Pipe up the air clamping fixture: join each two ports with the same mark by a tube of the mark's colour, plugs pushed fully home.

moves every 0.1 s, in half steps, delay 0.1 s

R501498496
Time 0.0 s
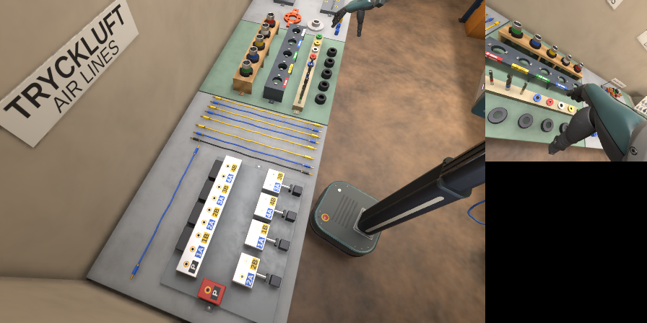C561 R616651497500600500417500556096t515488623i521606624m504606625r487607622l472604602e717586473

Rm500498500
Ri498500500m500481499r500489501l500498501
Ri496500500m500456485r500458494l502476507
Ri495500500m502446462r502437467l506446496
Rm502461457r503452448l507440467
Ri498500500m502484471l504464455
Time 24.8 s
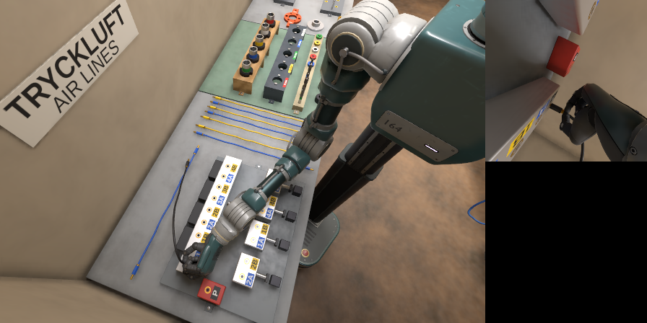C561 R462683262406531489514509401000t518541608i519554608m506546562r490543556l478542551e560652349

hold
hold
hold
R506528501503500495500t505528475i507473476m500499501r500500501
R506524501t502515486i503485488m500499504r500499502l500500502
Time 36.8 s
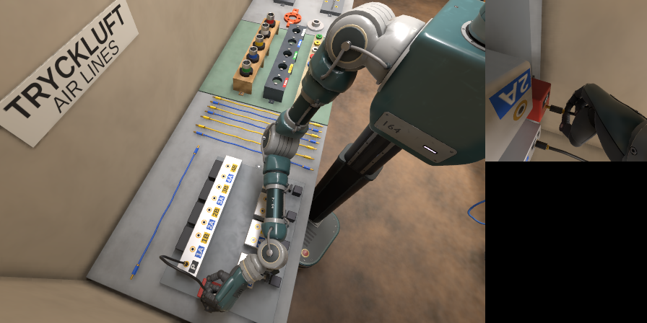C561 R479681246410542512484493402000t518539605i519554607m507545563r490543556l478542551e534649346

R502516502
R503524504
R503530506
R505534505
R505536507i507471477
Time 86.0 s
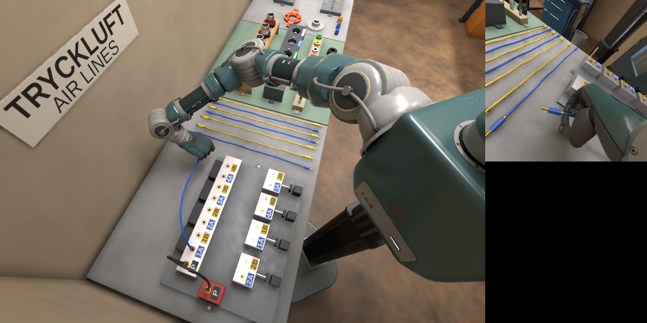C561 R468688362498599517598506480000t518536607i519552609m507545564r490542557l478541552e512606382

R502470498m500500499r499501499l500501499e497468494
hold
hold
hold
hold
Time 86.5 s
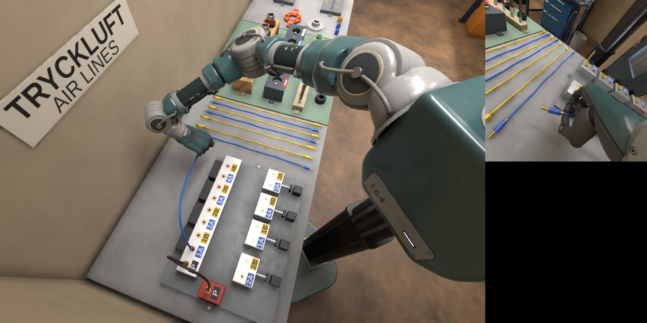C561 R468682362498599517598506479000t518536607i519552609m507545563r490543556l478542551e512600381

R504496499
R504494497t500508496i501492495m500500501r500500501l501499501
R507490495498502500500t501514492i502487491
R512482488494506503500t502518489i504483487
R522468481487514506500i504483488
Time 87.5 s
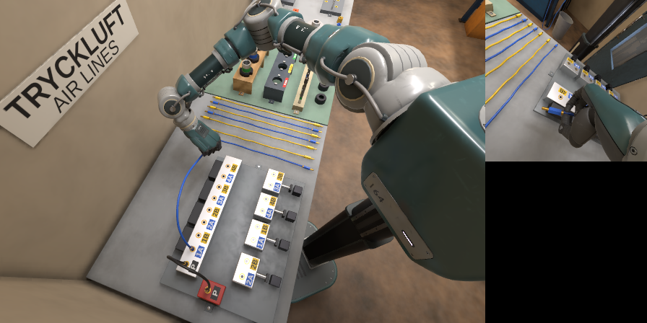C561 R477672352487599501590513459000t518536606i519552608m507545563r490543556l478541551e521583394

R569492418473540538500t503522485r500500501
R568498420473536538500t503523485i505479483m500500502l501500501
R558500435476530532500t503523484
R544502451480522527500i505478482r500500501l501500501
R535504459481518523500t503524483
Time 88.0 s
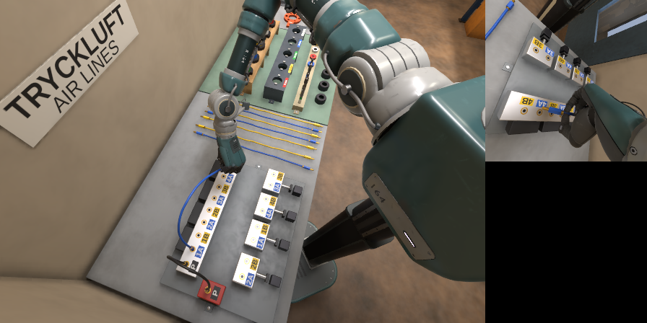C561 R492669333456589489566524429000t518537606i519552608m507545564r490543557l478541552e524558397

R532500457481516521500i505477481
R530498455482514519500t503525482e483504494
R527502460486512516500i506476480e483514494
R523504464488512514500t504526481i506476479r500500499
R521502465486512514500i506475478l500500499
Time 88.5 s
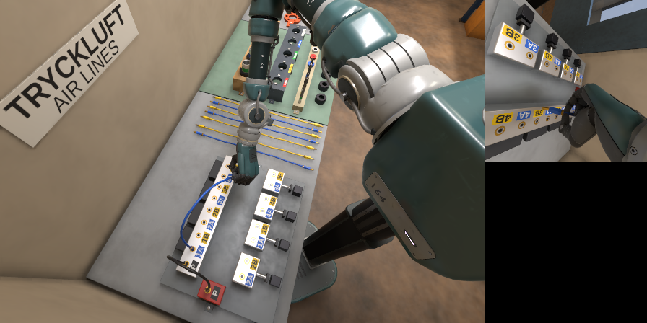C561 R498668324440579484553523418000t518537606i519552608m507545565r490543558l479541553e521557396

R524500466486510514500t504527480m500500499
R530502455482516517500i507475477
R541504432475528522500t504527479i507474477
R550504412469540525500t504528478i507474476
R551502404467546525500
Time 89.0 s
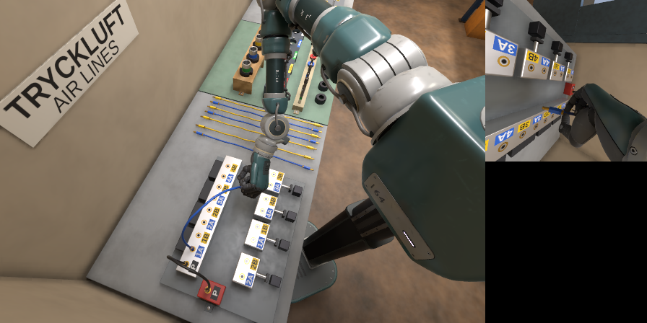C561 R504669313426565483535516408000t518537606i519552608m507545564r490543557l478541552e528572399

R543502403467546525500i507473475r500500499e627668470
R529506405469540525500t504528477e628656448
R518512413475530522500t505529476m500500499e604628435
R507518422480520517500i508472474e569598434
R498522442486512512500r500501499
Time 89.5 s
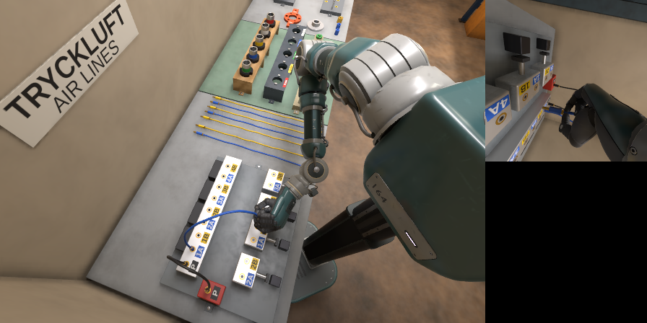C561 R513670290410544498499493400000t518538606i519552608m507545563r490542557l478541552e557613390

R492526461l500501499
R495522477496500503500
R498516486t505529476
hold
R501504496
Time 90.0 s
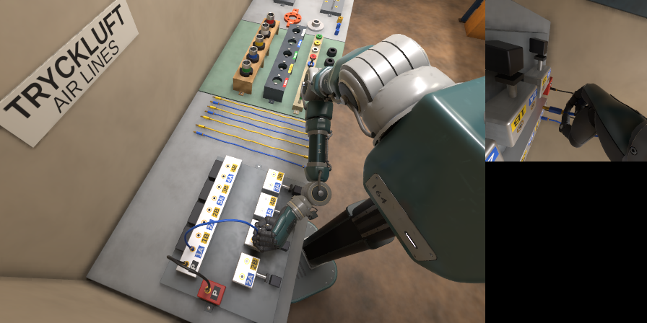C561 R512675281408539500494485401000t518538606i519552608m507545563r490543556l478542551e563624380

hold
R500500498
hold
R500504500
R502510502
R505514503
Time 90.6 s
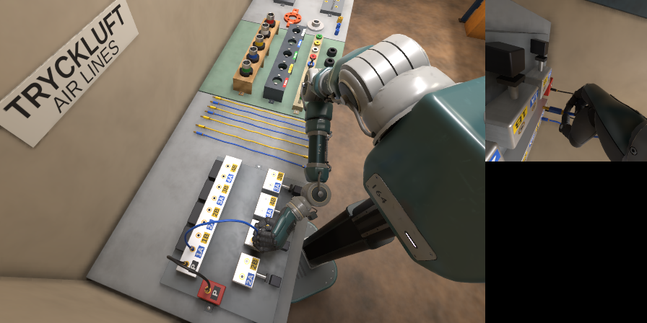C561 R512676281408539499494485401000t518538606i519552608m507545563r490543556l478542551e563624380

R505518503
R504516501
R502514500
R500510498502500500500
R495506497504500497500
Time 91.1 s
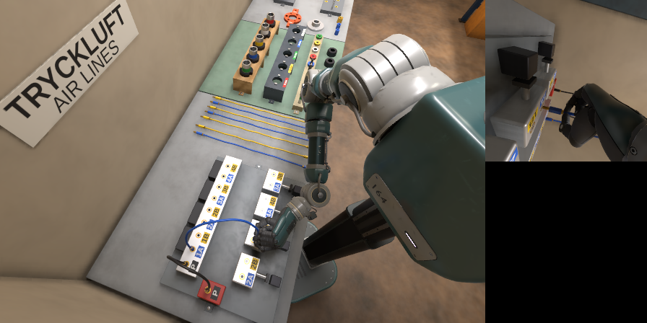C561 R513680282408539499494485401000t518538606i519552608m507545563r490543556l478542551e563625379

R493504495507500495500
R493504495507500495500
R495504495505500495500
Rt504527479i507474477
Rt505529476i508472474
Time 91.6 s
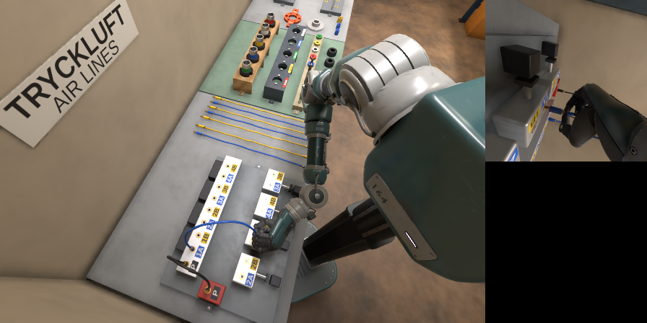C561 R512681281409542501494490401000t518538606i519553608m507545563r490543556l478542551e563625379

hold
hold
R500508500
R500516500
R500526500
R502534502
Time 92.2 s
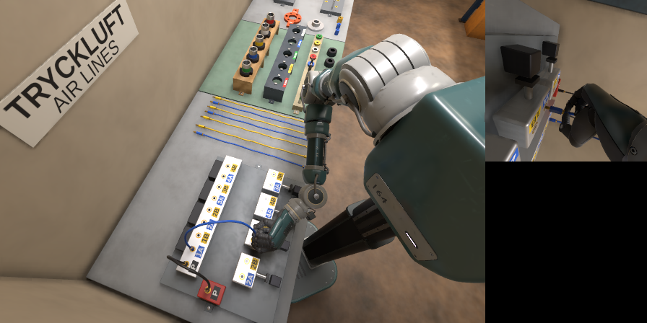C561 R512681281409542501494490401000t518538605i519553608m507545563r490543556l478542551e563626378

R503532504
R503534504
R503534504t505527478
hold
hold
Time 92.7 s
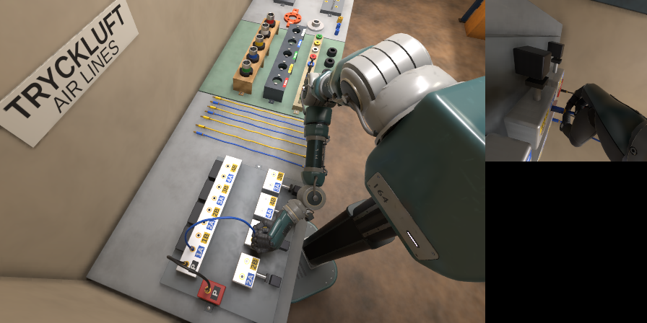C561 R512684282409542501494489401000t518540604i519555607m507545563r490543556l478542551e563627377

R504522499t505526479i507471478
R504518499t503519486i505477484m500500502r500499502l501499502
R504512499t501505497i501493496m500499507r500498505l501499503
R504506501t500493503i499506501m500498508r500496507l501497506
R506502501t500491503i499509501m500500505r500498508l501498506
R510498501t500489503i499509501m500500502
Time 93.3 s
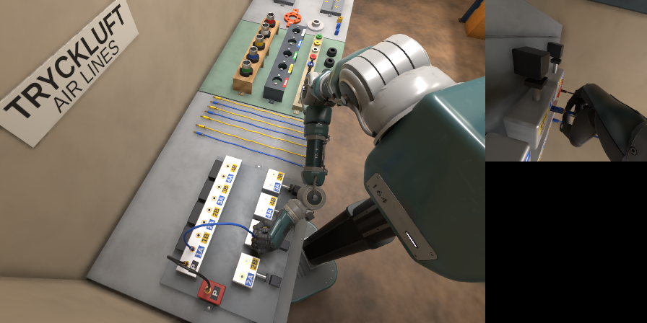C561 R512684282410543501494490401000t517539605i519556606m507543569r490541561l479540554e563626378

R520492497t500495500i499508502m499500503r500500504l500500502
R530486496t500500499m499500503r500500503l500500502
R540480498502498498500m500500503
R542480512503500492500i500499500r500501500
R541486533503498479500i500497499r500500499
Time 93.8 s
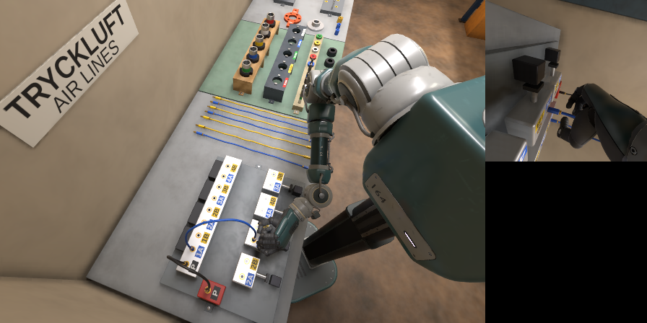C561 R517682282410543501494491401008t517531606i518566609m506543574r490540568l479539560e565625379

R539492551503496467500i500497499
R538500569506496455500r500500499
R539506579507494447500
R540508581508494440500
R540508581509494438500
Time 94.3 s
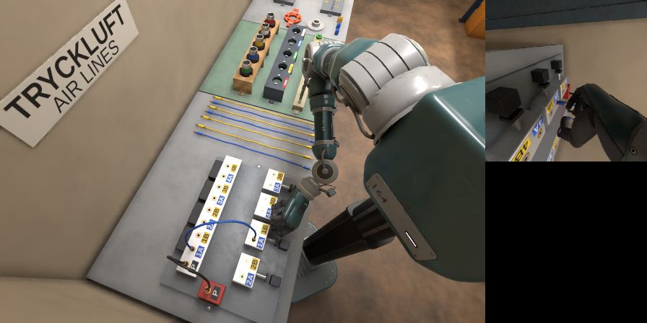C561 R527681295424565501495495400007t518531606i518563608m506543574r490540567l479539560e559608393

R540510581511496438500
R538512584513496438500
R538514586513498438500
R541516587511502438500
R540516585510506444500
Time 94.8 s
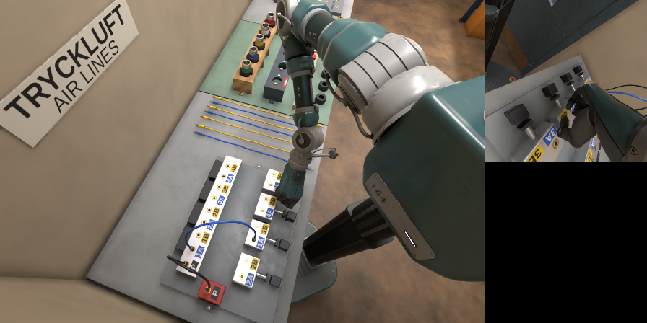C561 R540685319475597506501507400007t518531606i518563608m506543574r490540566l479539560e537582400

R540514581509506450500
R534514570508506458500
R526512555504508469500
R520510540501510480500
R516508526500508488500
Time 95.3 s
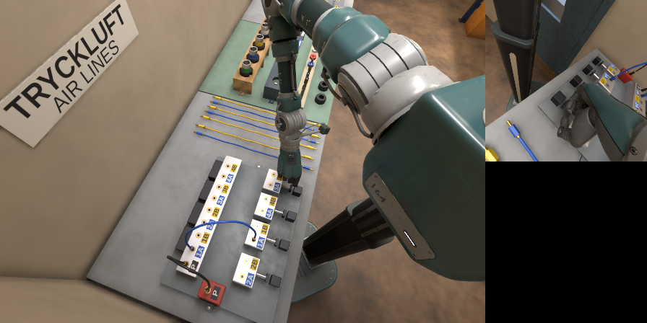C561 R551689339515598513499513401007t518531606i518563608m506543574r490540566l479539560e528570399

R510504511
Re500500500
Re496500499
Re488502498
hold
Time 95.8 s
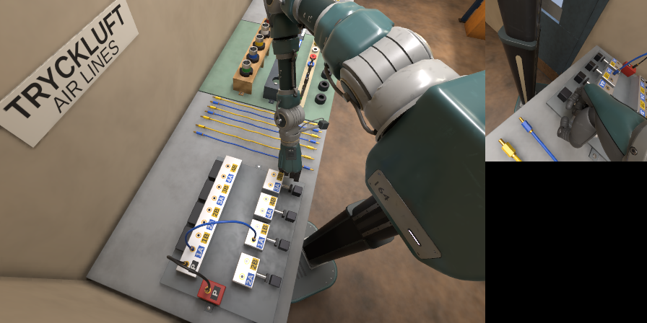C561 R553689343521597512497513401007t518531606i518563608m506543574r490540566l479539560e529569399

hold
hold
hold
R504494497502498500500
R507486505504496497500
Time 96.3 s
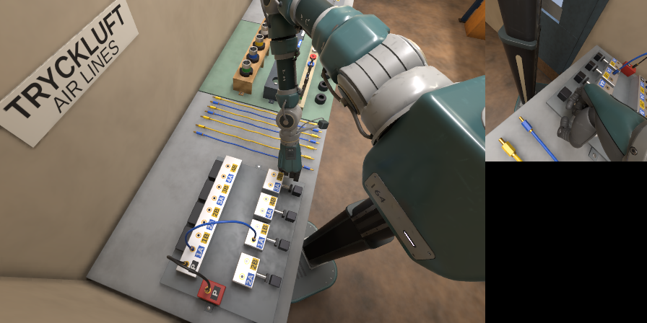C561 R553689343521597512497513401007t518531606i518563608m506543574r490540566l479539560e527569399

R513474520509492495500
R521466531515488492500
R528476544518488487500
R534496554520492483500
R531528560512506484500
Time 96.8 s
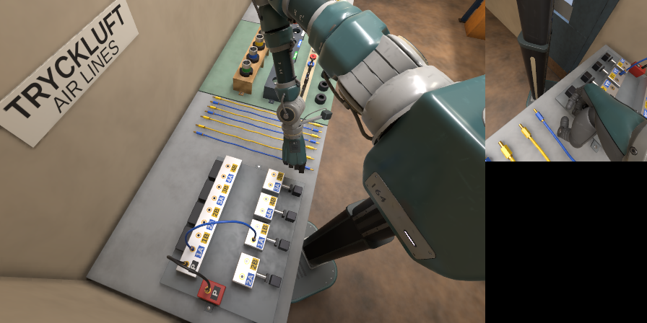C561 R557683351526594523505522403007t518531606i518563608m506543574r490540566l479539560e518562395

R532550558504518485500
R528552542496524488500
R520538526491522493500
R508528513490520499500
R504526512490518501500
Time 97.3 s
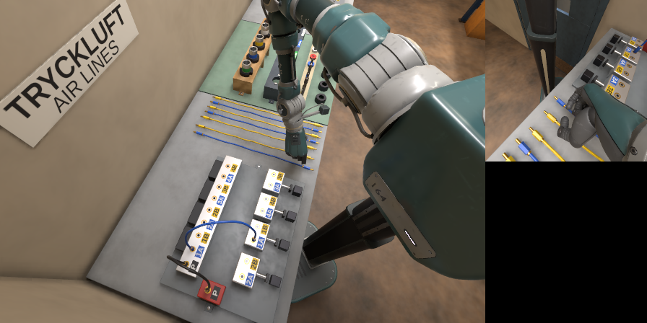C561 R565692363539590520495524403007t518531606i518563608m506543574r490540566l479539560e527568399

R506524513490518501500
R510526517488522502500
R511530519486528502500
R508526517488524504500
R508516511492516503500
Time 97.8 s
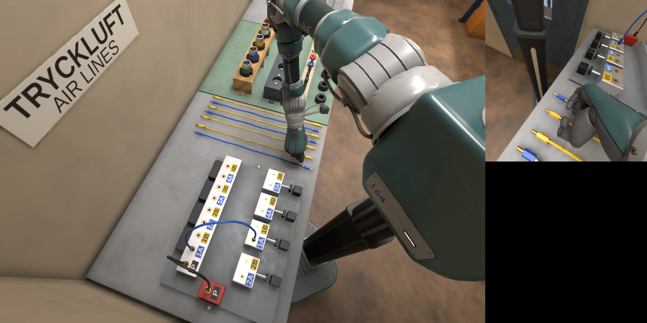C561 R566700367540591503476513404007t518531606i518563608m506543574r490540566l479539560e532575400

R503508504496508503500
hold
hold
hold
hold
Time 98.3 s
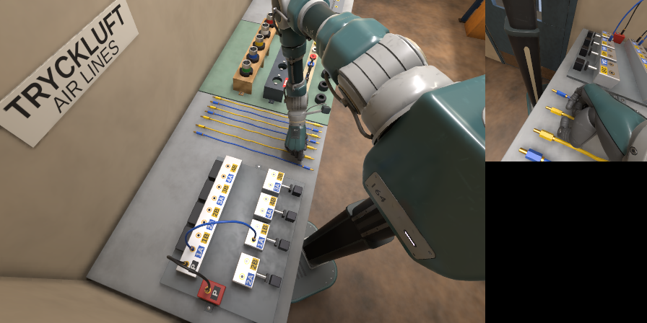C561 R567702368539592496468509406007t518531606i518563608m506543574r490540566l479539560e535578400

hold
R499500496
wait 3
R500506498
R497512496500498500500
R497518496
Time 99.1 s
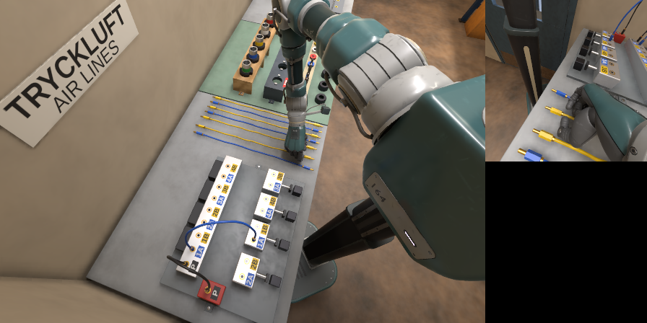C561 R566703368539592496469509405007t518531606i518563608m506543574r490540566l479539560e535578400

R497520496502498500500
R499520496
R499516496
R500512498
R500508498
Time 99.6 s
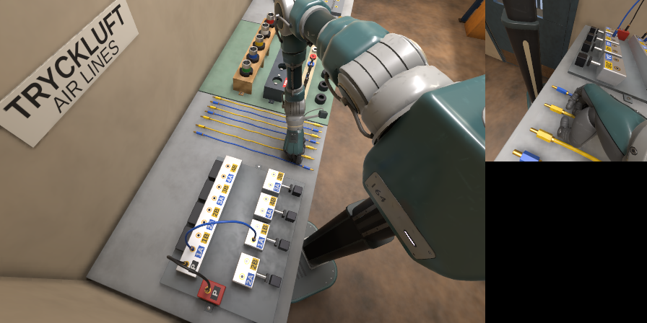C561 R566707368539592497470510405006t518531606i518563607m506543574r490540566l479539560e538582400

R500508500
R500506500i499502503
hold
Ri499503504
Rt500502500i500500503
Rt500505500i500498502
Ri500497502
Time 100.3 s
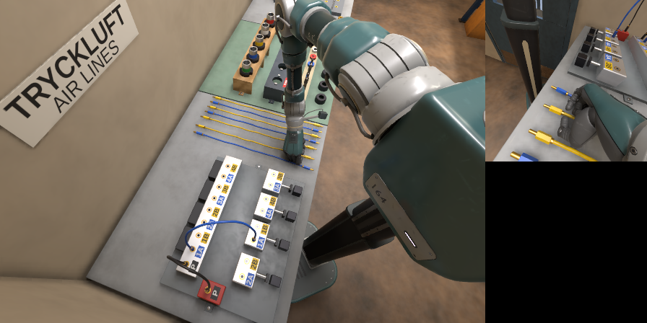C561 R566708367539592496470509405004t518533606i519560606m507543574r490540566l479539560e538583400

Ri500497502
Rt500502500i500497502
Rt500502500i500497502
Rt500502500i500497502
Rt500503500i499502501
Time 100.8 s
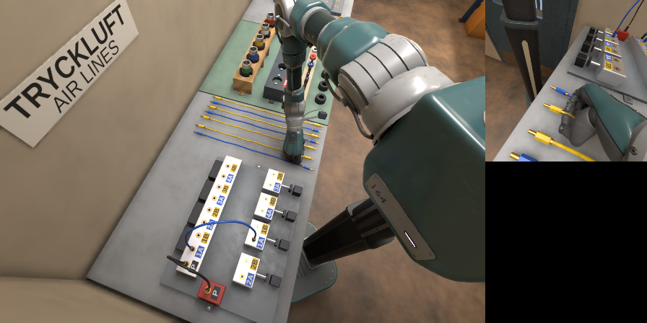C561 R566708367539592496470509405000t518537606i519555607m506543574r490540566l479539560e538583400

Rt499504500
Rt500504500
Rt500504500
Rt500504500i500501501
Ri500501501
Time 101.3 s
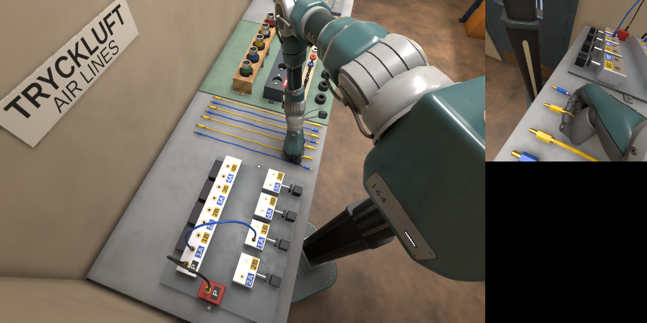C561 R566708367539592497470509405000t517539606i519557606m507543575r490540566l479539560e538583400

Rt500501499i500499501m500500499r500500499l500500499
Rt501504497i501496499m500500497r500500497l500500498
Rt501508495i501493497l501500497
R502504500i501493497m500500497r500500497
R502496500m500500497r500500497l501500497
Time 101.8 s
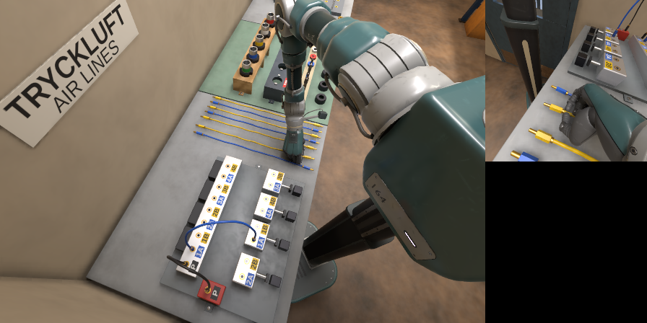C561 R566708367539592497470509405000t518540606i519556606m507543572r490540564l479539557e538583400

R502486500m500500497r500500497
R502468498t501507496i501494498m500500497r500500497l500500498
R499456496t500505497i500497499m500500497r500500497l500500498
R500458498t500504498i500498500m500500497l500500498
R500470498m500500497r500501498l500501498
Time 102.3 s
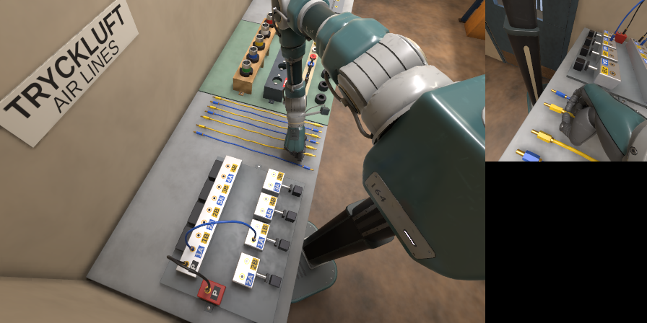C561 R566701367539592497470510405000t518540606i519556606m507543567r491540559l479539554e535578400

Rm500501498
Ri501497499m500501498r499501499l500501499
R502498498r499501499l500501499
hold
Ri500497499r500502499
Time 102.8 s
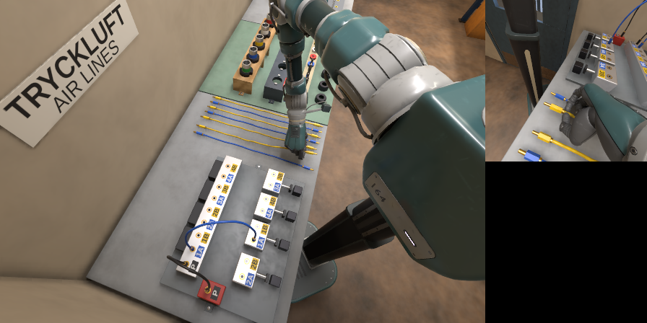C561 R566699367539592497470510405000t518539607i519556607m507544564r490541557l478541552e533575400

hold
hold
hold
R495498495500498500500t501506496i501496498m500500501r500500501
R486496490502496500500t502511493i502491495l500500501
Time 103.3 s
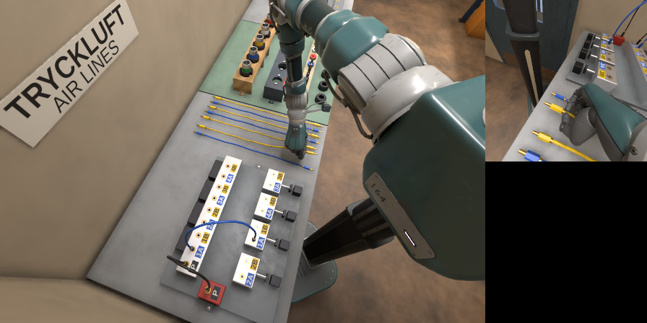C561 R566699367539592497470510405000t518539607i519556607m507544563r490543556l478541551e533575400

R469490480504492499500t502515490i502487493
R451482468506488501500t502515490i502487493m500500499r500500499
R433476457509482505500l500501499
R420470447511476509500t501515490m500501499
R413468442513474520500
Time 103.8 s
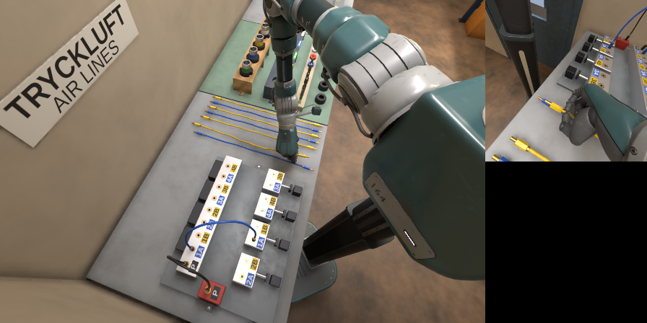C561 R554695361537593506480514403000t518540606i519555607m507544563r490543557l478542552e528570399

R413466442512472531500
R419468441508470541500t503519487i503485490
R423470440503468548500t502517489i502486492m500500499
R423474440499468551500t503520486i503483489
R425476442495468551500t502517489i502486492r500501499
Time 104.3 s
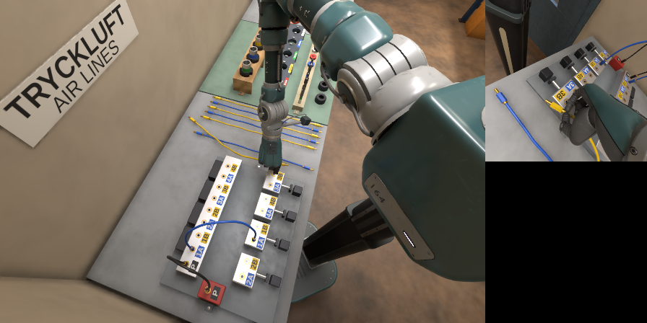C561 R531687347502598519501519402000t518540606i520556607m507545563r490543556l478542551e524562397

R425478440491472552500i502486491
R420480436487476552500
R418482433485480555500t502515490i502487493
R417484429483484555500
R419484427482490557500
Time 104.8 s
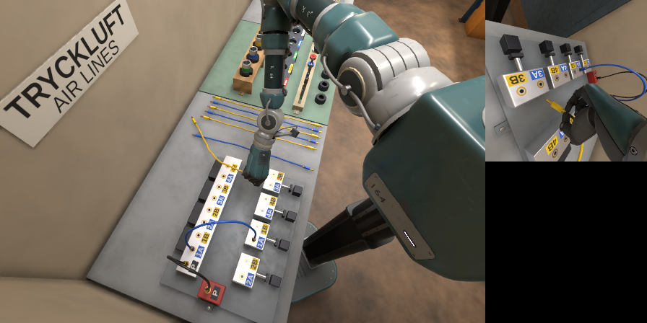C561 R509681331454589506514514402000t518540607i519556607m507545562r490544556l478542551e526566398

R419484425480492557500t502512492i502490494m500500501r500499501
R420486420480494557500t501509494i501492496m500499502r500499502l501499501e513584492
R422488418480496557500t501506496i501495498m500499504r500499503l501499502
R428492417481498553500t500505497i500497499m500499504r500499503l501498503
R429494413482498547500i501497499m500499504r500499503l501499503
